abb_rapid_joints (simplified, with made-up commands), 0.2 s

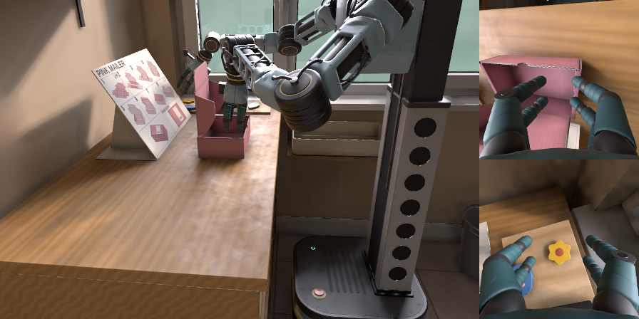R joints 47 42 -34 61 39 -59 114, 673 -451 828, 56 -17 -81, -30 -95 -1, 78, tips 19 -47 131, 19 47 131, -19 47 131, -19 -47 131. L joints 44 41 -57 120 60 -90 -26, 409 86 841, 10 -23 -97, 4 97 -23, 36, tips 19 26 131, 19 -26 131, -19 -26 131, -19 25 131. Torso joints 653. Base. Camera 284 1083 1181, 10 -90 -41, -99 -10 -3
T_ROB_R: MoveAbsJ [46.6,41.6,-34.4,61.1,38.9,-59.5,113.6], v10, fine, tool0;
T_ROB_R: g_MoveTo 77.8;
T_ROB_R: Set_thumb [18.6,-47.2,130.7];
T_ROB_R: Set_index [18.6,46.9,131.3];
T_ROB_R: Set_middle [-18.6,46.7,131.0];
T_ROB_R: Set_ring [-18.6,-46.8,131.3];
T_ROB_L: MoveAbsJ [44.0,41.0,-57.4,120.0,60.1,-89.9,-26.1], v10, fine, tool0;
T_ROB_L: g_MoveTo 36.0;
T_ROB_L: Set_thumb [18.6,25.9,131.4];
T_ROB_L: Set_index [18.6,-26.3,130.9];
T_ROB_L: Set_middle [-18.6,-25.7,131.0];
T_ROB_L: Set_ring [-18.6,25.5,130.9];
Set_torso [653.5];
Set_base [0.0,0.0,0.0];

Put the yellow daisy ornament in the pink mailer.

T_ROB_R: MoveAbsJ [50.1,36.7,-35.5,50.7,36.1,-55.2,112.8], v300, fine, tool0;
T_ROB_R: g_MoveTo 78.2;
T_ROB_R: Set_index [18.6,47.3,131.2];
T_ROB_R: Set_middle [-18.6,47.1,131.5];
T_ROB_R: Set_ring [-18.6,-47.2,131.2];
T_ROB_L: MoveAbsJ [32.5,61.6,-43.6,121.9,82.2,-75.0,-44.1], v500, fine, tool0;
T_ROB_L: g_MoveTo 35.7;
T_ROB_L: Set_thumb [18.6,26.0,131.4];
T_ROB_L: Set_index [18.6,-26.4,130.9];
T_ROB_L: Set_middle [-18.6,-26.2,130.5];
T_ROB_L: Set_ring [-18.6,25.8,130.9];
